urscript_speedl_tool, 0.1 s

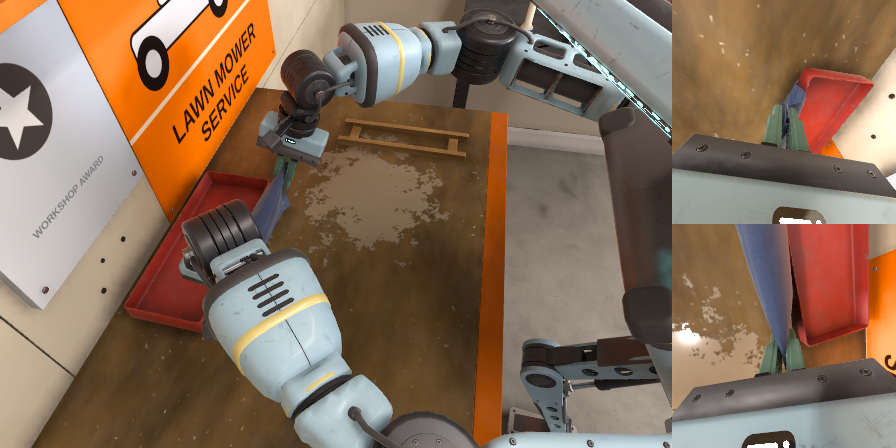R -130 592 609, -32 94 -10, -93 -29 24, 7. L -192 590 372, -22 94 25, -93 -28 24, 7. Base. Camera 1518, -4 76 65, 100 5 0

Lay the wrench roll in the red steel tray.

speedl(in_tool([-0.014, 0.186, 0.100, -0.60, -0.01, -0.14]), a=5) # right
rq_move(246) # right
speedl(in_tool([0.019, 0.192, 0.098, -0.60, 0.02, 0.09]), a=5) # left
rq_move(245) # left
set_base([0.000, 0.000, 0.00])
